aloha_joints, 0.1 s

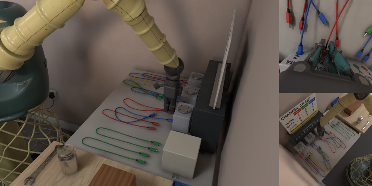R joints 132 21 9 99 -34 -38 55, 765 -319 49, 0 0 -100, 60 80 0, 13. Torso joints 637. Base. Camera 401 -1113 709, 21 81 -55, 97 -26 0
[2.312, 0.363, 0.152, 1.729, -0.588, -0.672, 0.959, 0.11, 0.637, 0.000, 0.000, 0.000]

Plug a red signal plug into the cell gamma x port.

[2.306, 0.365, 0.151, 1.713, -0.588, -0.676, 0.952, 0.00, 0.637, 0.000, 0.000, 0.000]
